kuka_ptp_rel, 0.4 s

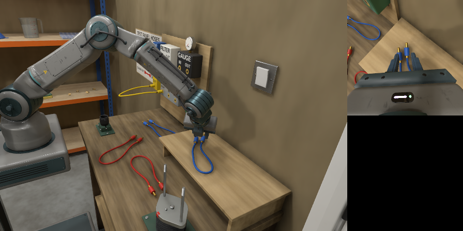R joints 26 48 -21 81 60 64 -116, 627 -285 137, 43 40 -81, 69 -73 0, 33. Torso joints 515. Camera 127 -888 582, 47 77 -43, 86 -51 5

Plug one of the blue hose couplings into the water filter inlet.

PTP_REL {A1 4.65, A2 2.30, A3 2.25, A4 -2.09, A5 2.56, A6 2.66, A7 -3.99}
